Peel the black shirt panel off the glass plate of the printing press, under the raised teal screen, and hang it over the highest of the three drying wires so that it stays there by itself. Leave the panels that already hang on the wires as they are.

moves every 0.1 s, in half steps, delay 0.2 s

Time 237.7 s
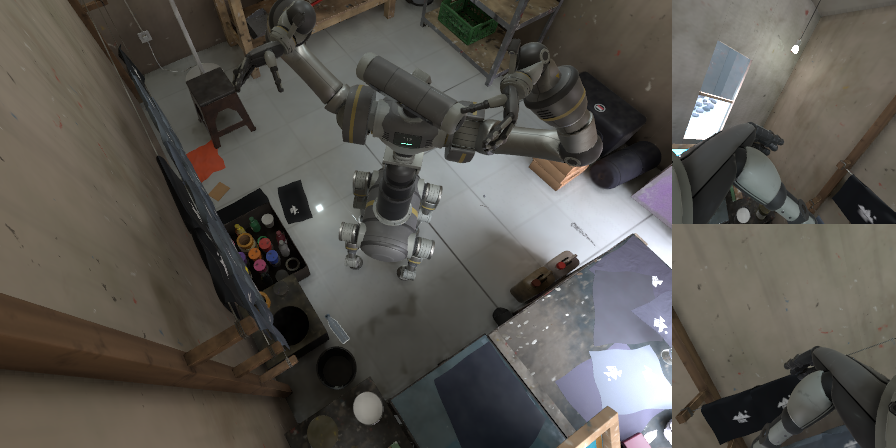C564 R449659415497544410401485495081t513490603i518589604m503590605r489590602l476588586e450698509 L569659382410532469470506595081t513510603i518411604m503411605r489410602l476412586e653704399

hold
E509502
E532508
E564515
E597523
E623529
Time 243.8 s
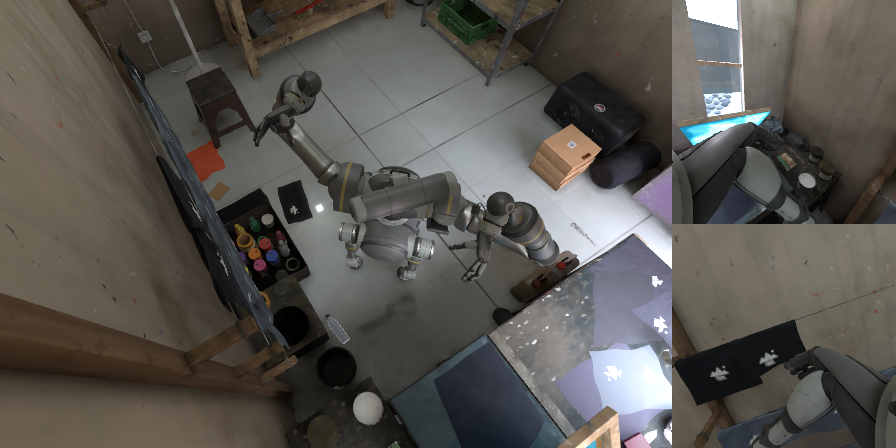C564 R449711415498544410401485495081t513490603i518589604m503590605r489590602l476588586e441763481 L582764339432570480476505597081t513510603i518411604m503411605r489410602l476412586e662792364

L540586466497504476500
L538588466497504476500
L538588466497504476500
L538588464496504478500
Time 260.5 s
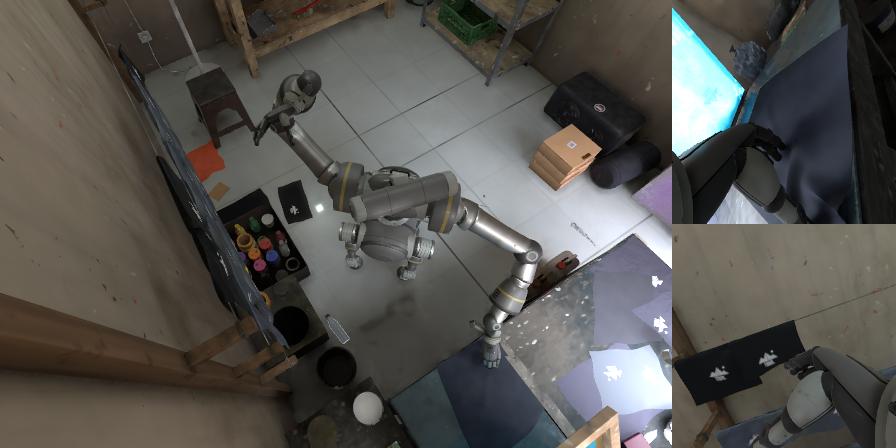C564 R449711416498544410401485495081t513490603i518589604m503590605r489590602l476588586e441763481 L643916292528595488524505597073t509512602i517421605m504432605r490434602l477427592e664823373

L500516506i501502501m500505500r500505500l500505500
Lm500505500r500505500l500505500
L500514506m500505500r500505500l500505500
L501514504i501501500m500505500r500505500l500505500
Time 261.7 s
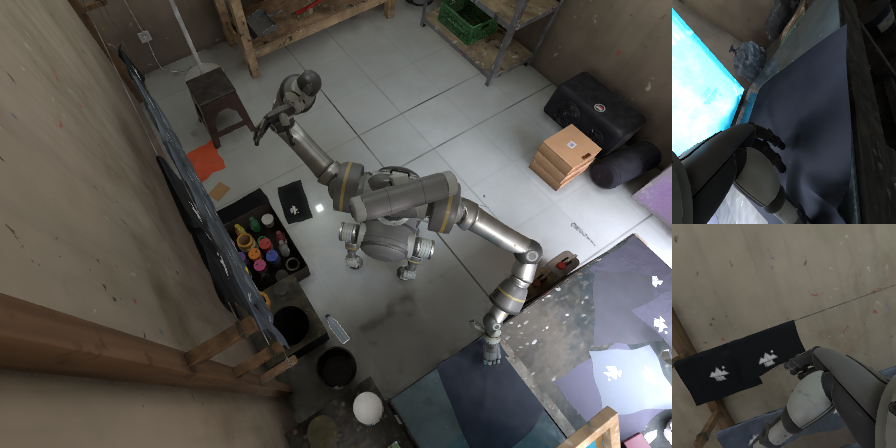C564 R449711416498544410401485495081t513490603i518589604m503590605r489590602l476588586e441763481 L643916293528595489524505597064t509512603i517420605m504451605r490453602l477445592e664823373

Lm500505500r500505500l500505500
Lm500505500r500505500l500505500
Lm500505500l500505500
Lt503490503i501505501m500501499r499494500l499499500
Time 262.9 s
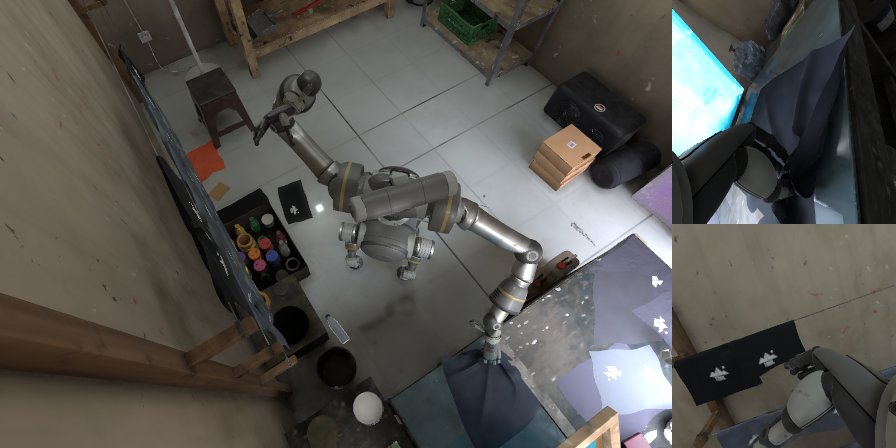C564 R449711416498544410401485495081t513490603i518589604m503590605r489590602l476588586e441763481 L644916293529595489524504597000t509471603i516457600m504463603r489450603l477448592e664822373

Li501508497m502512493
hold
Lt505476486i499509496
L497510503
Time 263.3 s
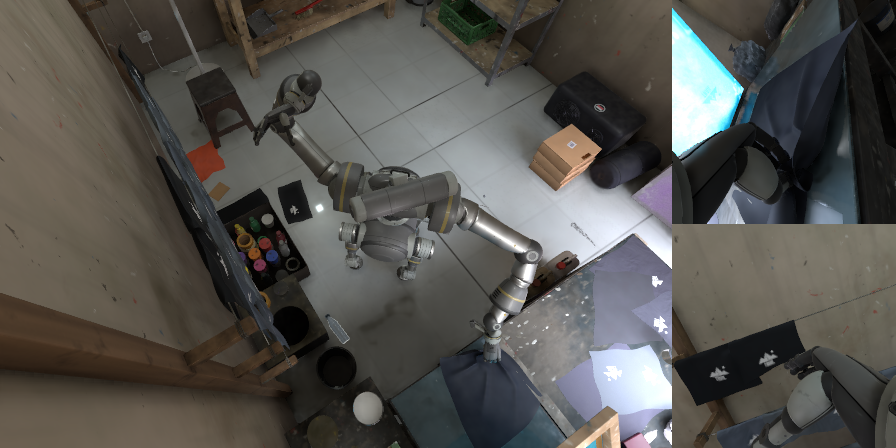C564 R449710416498544410401485495081t513490603i518589604m503590605r489590602l476588586e441763481 L644916293528595489524504597000t512467601i518458601m503462605r489461603l476459592e664823373

hold
hold
hold
hold
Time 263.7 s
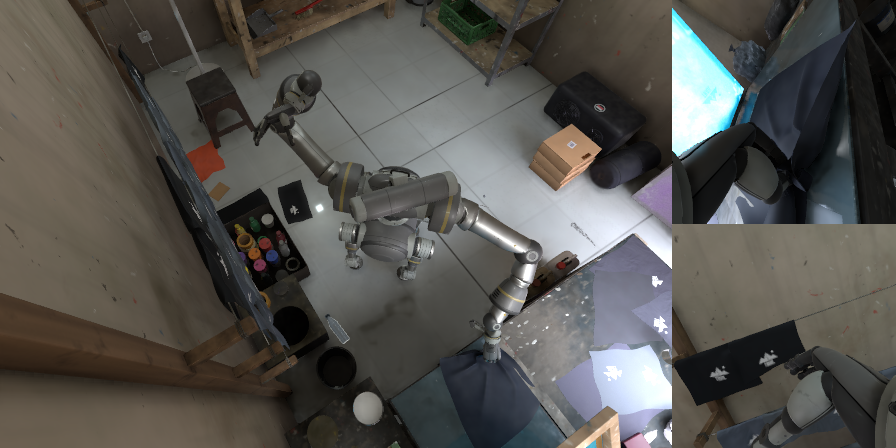C564 R449710416498544410401485495081t513490603i518589604m503590605r489590602l476588586e441763481 L644916293528595489524504597000t512467601i515457601m503463605r489462603l477460592e664823373

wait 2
L498492499499500502500
L498474493495498503500
L498454487493496504500t504479489i502508497m502510494
L498446487491496503500t503486494i502505499m501508496
L498444487490496505500t501494498i502501500m501505497
L497444489490496505500t501496499i501501500
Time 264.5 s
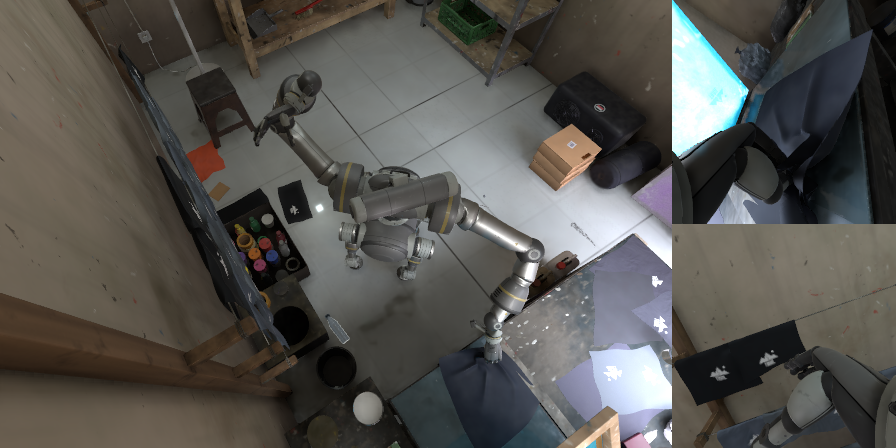C564 R449710416498544410401485495081t513490603i518589604m503590605r489590602l476588586e441763481 L643909291526595486522509597000t513466601i516457602m503463605r489462603l477460592e666819375

L497438489490496505500
L499432491492496506500
L500418492491496508500
L498408493489496507500
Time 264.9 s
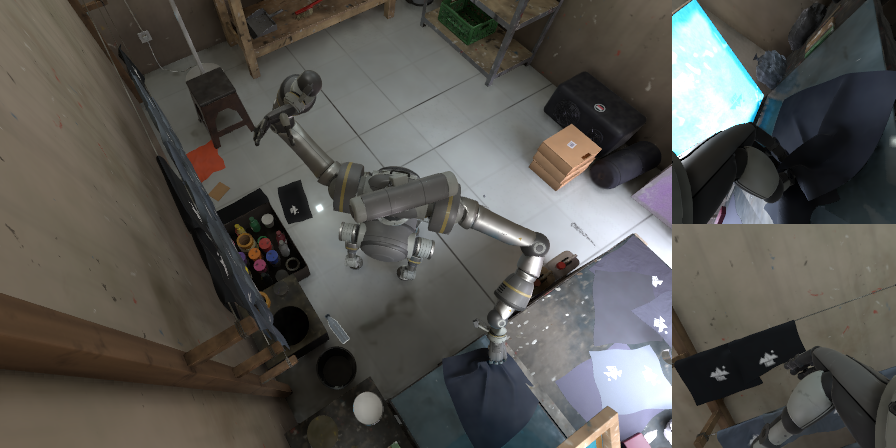C564 R449710416497544410401485495081t513490603i518589604m503590605r489590602l476588586e441763481 L642895288523595479518517597000t515467601i518455603m503463605r489462603l477460592e668812378

L494404500489496507500
L491402508491496510500
L488404517493498508500
L484408524495498509500
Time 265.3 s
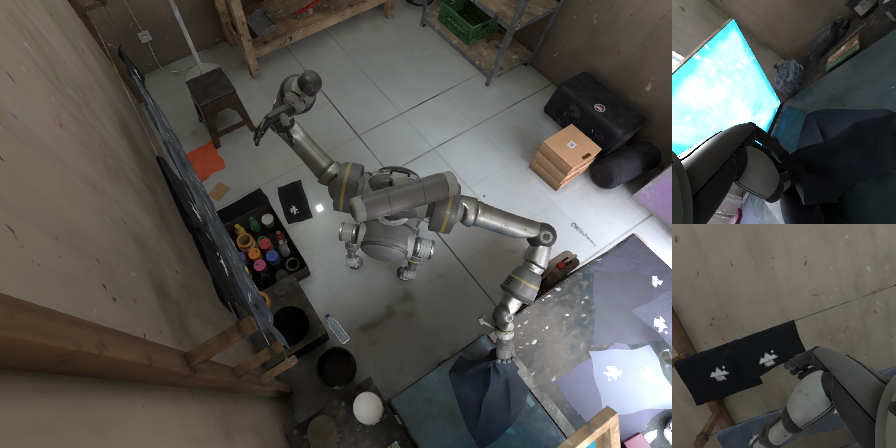C564 R449710416497544410401485495081t513490603i518589604m503590605r489590602l476588586e441763481 L641875287518594473514525596000t515467601i518455603m503463605r489462603l477460592e672802384

L480410531497498510500e507460544
L479412535498496508500
L479416535498498508500
L481420534498498508500
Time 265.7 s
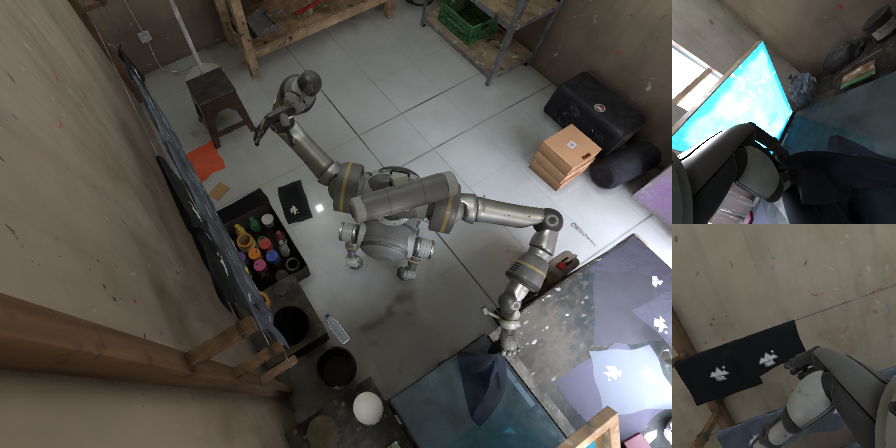C564 R449711415498544410401485495081t513490603i518589604m503590605r489590602l476588586e441764481 L637855293512594469510529595000t515467601i518455603m503463605r489462603l477460592e673793394

L485436529498498506500
L488454519498498506500
L493478508
L497494503
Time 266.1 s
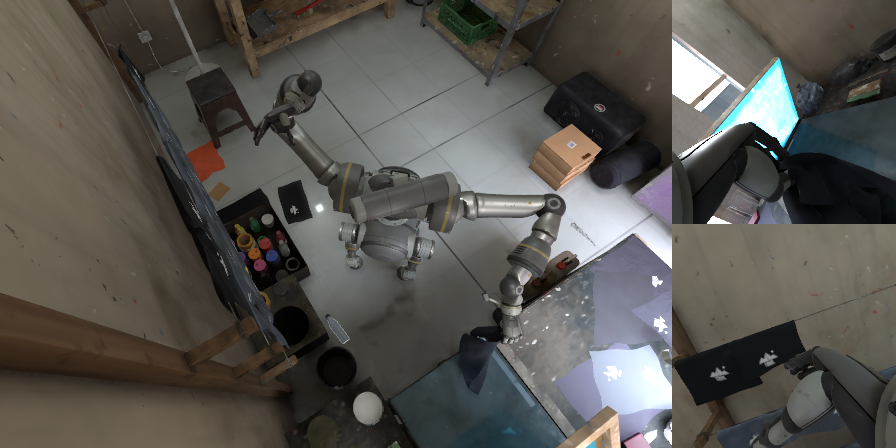C564 R449710416497544410401485495081t513490603i518589604m503590605r489590602l476588586e441764481 L633839300509594468507532595000t515467601i518455603m503463605r489462603l477460592e673786402

hold
hold
hold
hold
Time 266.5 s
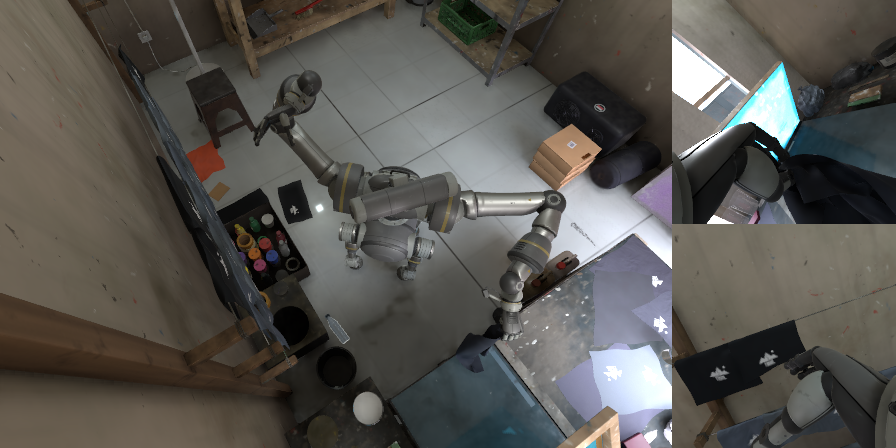C564 R449711415497544410401485495081t513490603i518589604m503590605r489590602l476588586e441764481 L633837301508594468506532595000t515467601i518455603m503463605r489462603l477460592e673785402

hold
hold
hold
hold
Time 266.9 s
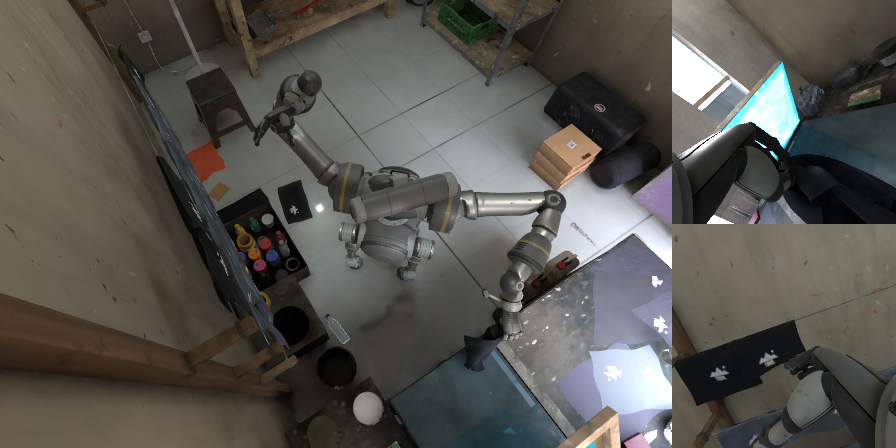C564 R449711416498544410401485495081t513490603i518589604m503590605r489590602l476588586e441764481 L633837301508594468506532595000t515467601i518455603m503463605r489462603l477460592e673785402

hold
hold
R500498500 L500498500
R501494504e500494506 L502490501e502494501
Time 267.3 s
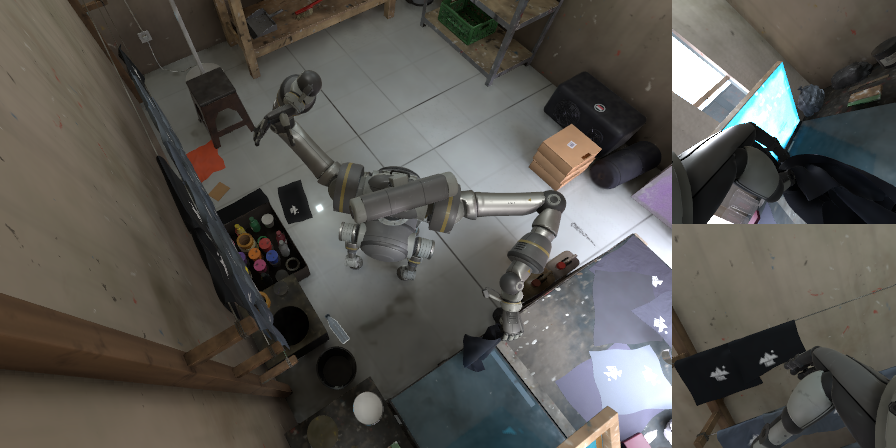C564 R449711416498544410401485495081t513490603i518589604m503590605r489590602l476588586e441764481 L633837301508594468506532595000t515467601i518455603m503463605r489462603l477460592e673785402

R502486507498500501500e502486515 L502480501498500499500e503484503
R503476511e504478520 L501472502e503480503
R501470509e506468523 L499466502e506478502
R501464502500500500500e506458527 L500460500499500502500e508476502
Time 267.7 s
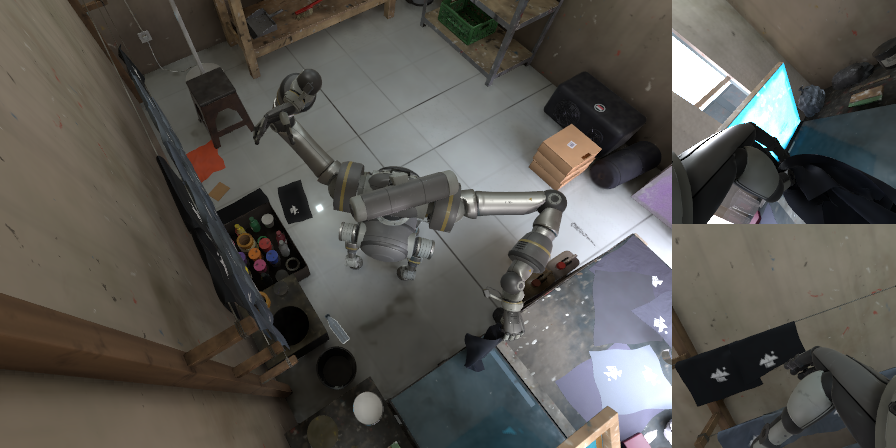C564 R450708417497543410401484496081t513490603i518589604m503590605r489590602l476588586e442761484 L633834301508594467507533594000t515467601i518455603m503463605r489462603l477460592e674783403

R503454505498500499500e509450532 L501452502498500501500e507476504
R503448509e513444533 L501446504e507476504
R501446504e515442532 L500444500e506478502
R500450500500500500500e514444529 L500450500500500500500e506482502
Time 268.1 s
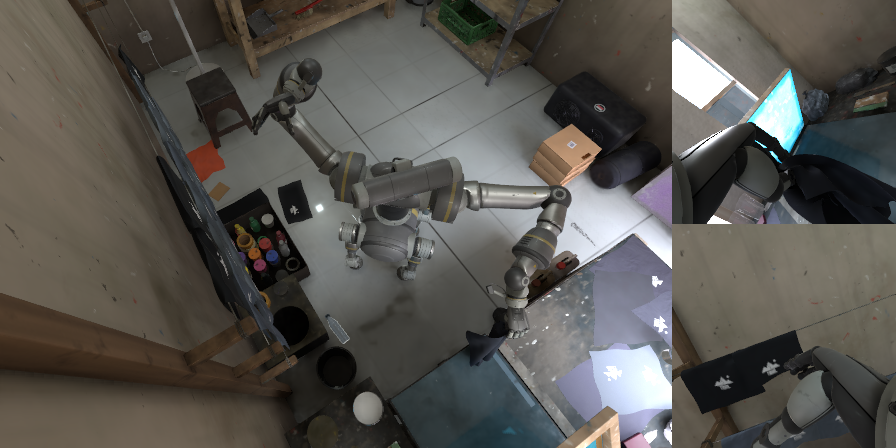C564 R450699419497542409401484496081t513490603i518589604m503590605r489590602l476588586e444750491 L633823301507594465506534594000t515467601i518455603m503463605r489462603l477460592e675777404

R500456500e510450530 L500456500e505486504
R499458502e508450530 L500458500e504486501
R499460502e508450530 L499458502e501486502
R500462500e508450530 L499462502e501486502
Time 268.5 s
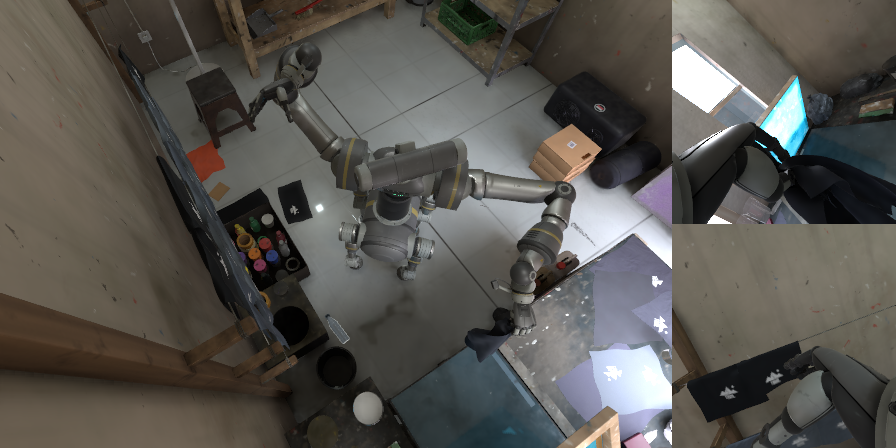C564 R450688420497542409401484496081t513490603i518589604m503590605r489590602l476588586e447738497 L633812301507593465506534594000t515467601i518455603m503463605r489462603l477460592e676773404

R500460500e510448528 L500460500e499484502
R500460500e508448528 L500460500e498484501
R500458500e509446526 L500460500e497484503
R501458498e509446526 L501458498498500499500e495482503
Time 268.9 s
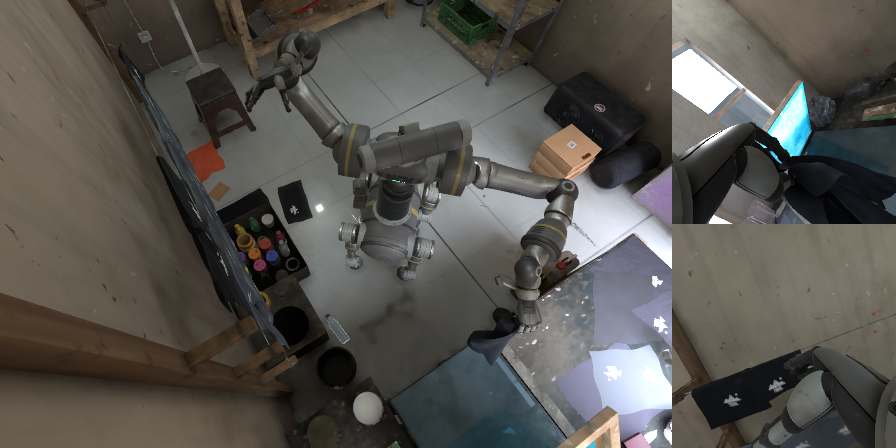C564 R450679420497542409401484496081t513490603i518589604m503590605r489590602l476588586e449726503 L633803302507594465506534594000t515467601i518455603m503463605r489462603l477460592e676770405

R499458498e509444524 L500460500e495480503
R499456496e512442522 L500458500e493478502
R499458498e511444520 L500460500e492478500
R499462498e507448519 L498462499e492478500
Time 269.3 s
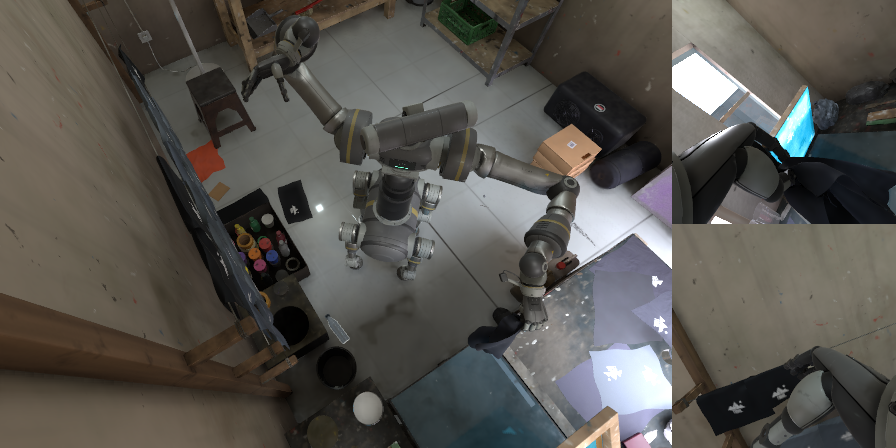C564 R450669420497542409401484496081t513490603i518589604m503590605r489590602l476588586e452713509 L633794302507593465506535593000t515467601i518455603m503463605r489462603l477460592e675766405

R499462496e507446517 L498462499502500501500e491476501
R497460495e510444516 L501460498e489472501
R499460496e509446513 L501464498e491472501
R499460496e507446511 L500464500501500498500e491472501
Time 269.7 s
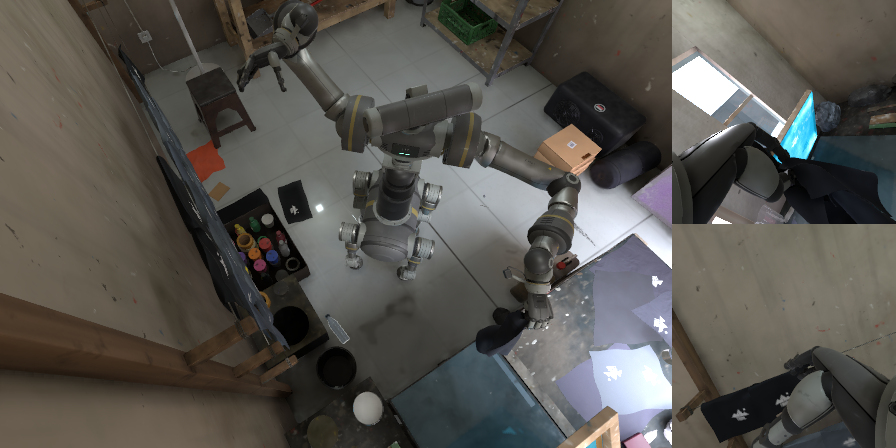C564 R450660419497542409401484496081t513490603i518589604m503590605r489590602l476588586e454701512 L633785301507594465506534594000t515467601i518455603m503463605r489462603l477460592e673760406

R498460493502500501500e507446511 L498462499e491472501
R497462495e506446508 L499462498e491470501
R499460496e504448507 L501462498502500501500e492468500
R500462494e505450506 L501464498e491468501
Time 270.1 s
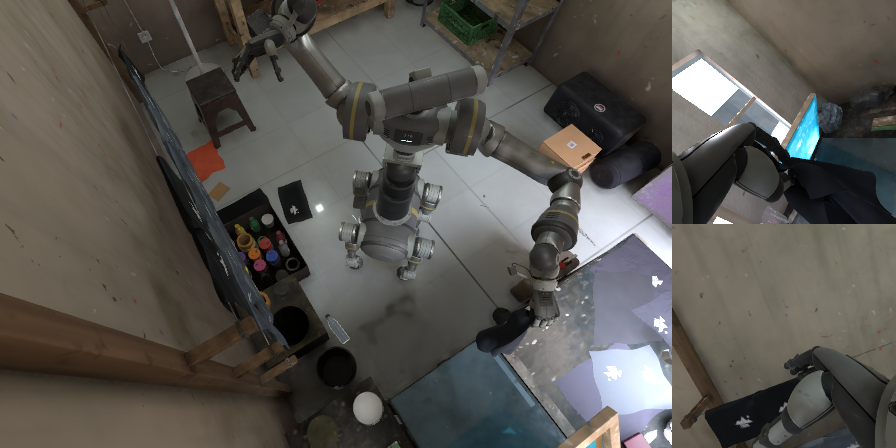C564 R450652418497543410401484496081t513490603i518589604m503590605r489590602l476588586e455689515 L633777301508594466506534594000t515467601i518455603m503463605r489462603l477460592e671754406

R498464493e503452505 L498466499e492470500
R497462495501500498500e503452503 L498464499e494468500
R499462496502500499500e502452501 L501462498501500498500e494468500
R499462496e500454500 L500466500e494468500
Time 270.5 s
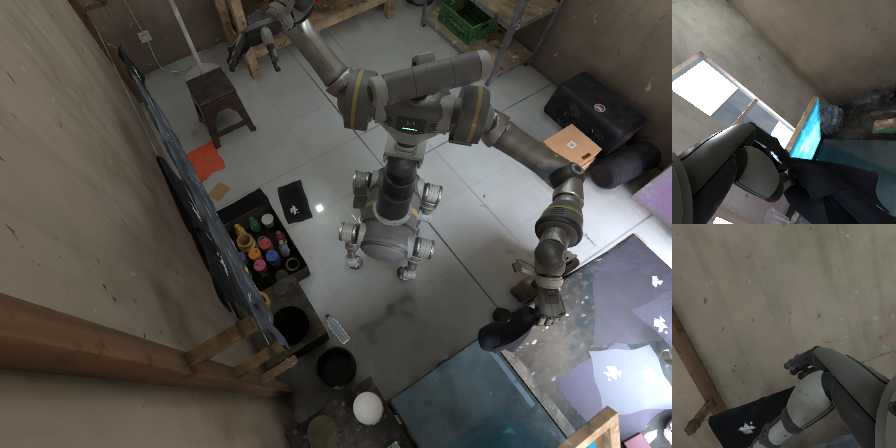C564 R449643416497543410401484496081t513490603i518589604m503590605r489590602l476588586e456679516 L633769301507594467506533594000t515467601i518455603m503463605r489462603l477460592e669747406

R499464496e499458502 L500466500e496468501
R499470498e498462501 L501470498502500501500e496470501
R499476498e495470503 L501476498e496476499
R499482498e496480501 L498482499e498486501
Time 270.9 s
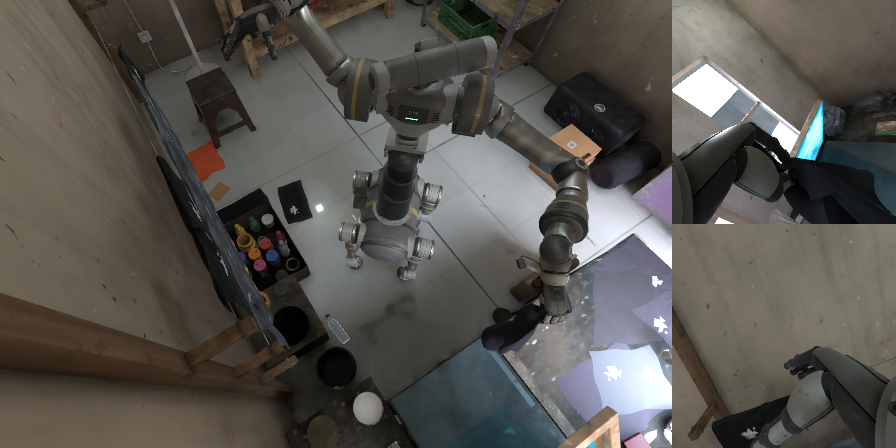C564 R449635416497544410401485495081t513490603i518589604m503590605r489590602l476588586e456669516 L633762301508594467507532594000t515467601i518455603m503463605r489462603l477460592e668740406

R500490500e498490499 L500490500e498498501
L500496500
hold
hold
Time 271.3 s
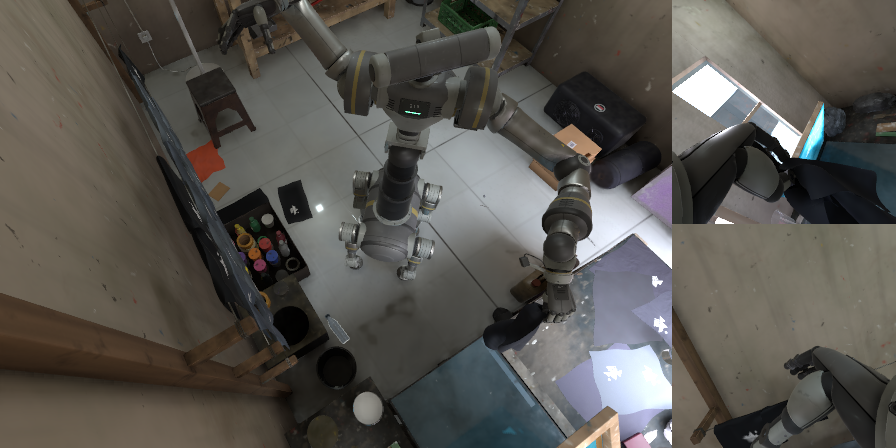C564 R449632415497544410401485495081t513490603i518589604m503590605r489590602l476588586e455666516 L633759301508594468507532595000t515467601i518455603m503463605r489462603l477460592e668738406

hold
hold
hold
hold
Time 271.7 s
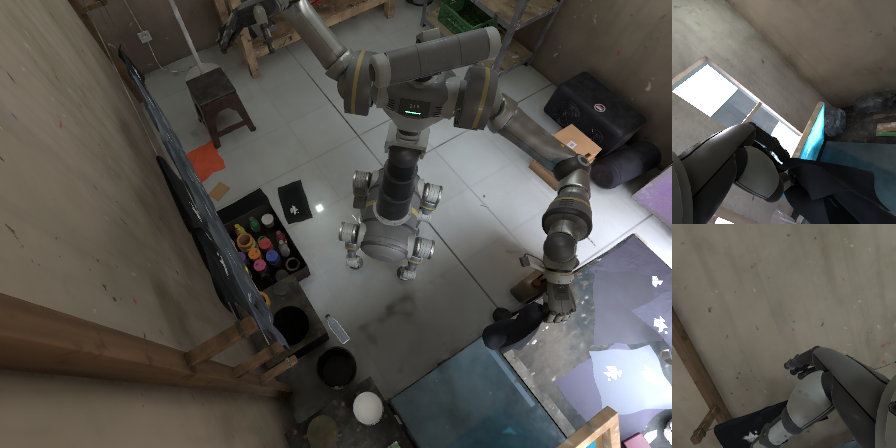C564 R449632416497544410401485495081t513490603i518589604m503590605r489590602l476588586e455666516 L633759301508594468507532595000t515467601i518455603m503463605r489462603l477460592e668739406

E493496
E471485
E439470
E405454
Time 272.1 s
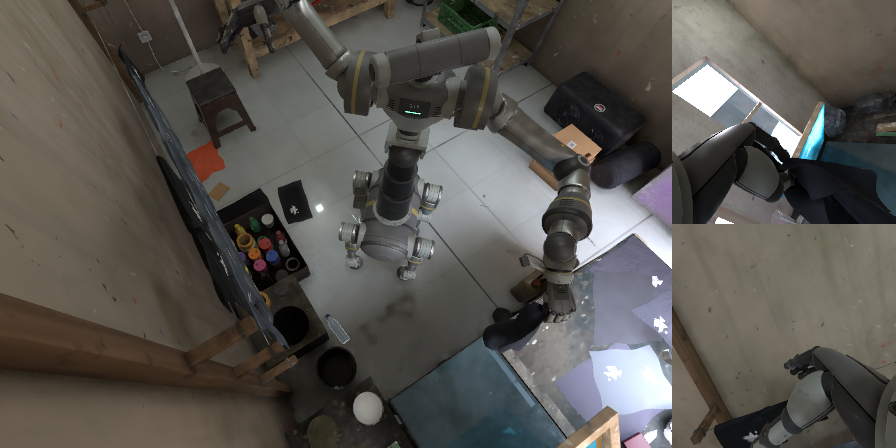C564 R449632416497544410401485495081t513490603i518589604m503590605r489590602l476588586e455666516 L633759301508594468507532595000t515467601i518455603m503463605r489462603l477460592e668738406

E379442
E366436
E368437
E384444
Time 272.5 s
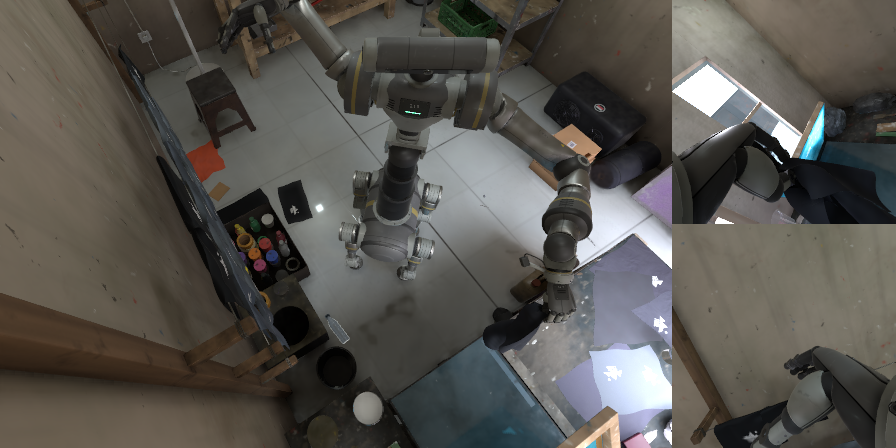C564 R449632416497544410401485495081t513490603i518589604m503590605r489590602l476588586e455666516 L633759301508594468507532595000t515467601i518455603m503463605r489462603l477460592e668738406

E413458
E448475
hold
hold
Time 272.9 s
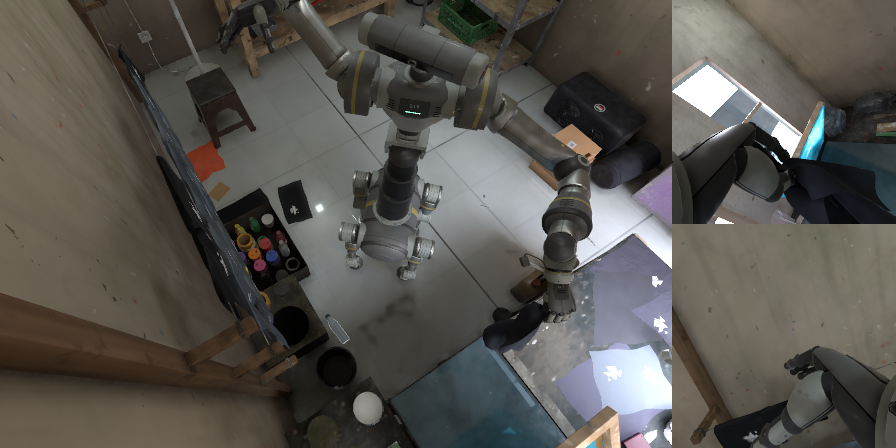C564 R449632416497544410401485495081t513490603i518589604m503590605r489590602l476588586e455666516 L633759301508594468507532595000t515467601i518455603m503463605r489462603l477460592e668738406

hold
hold
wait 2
R510508490502492499500 L480484510501502502500
R520518480503486500500 L462468522502502506500
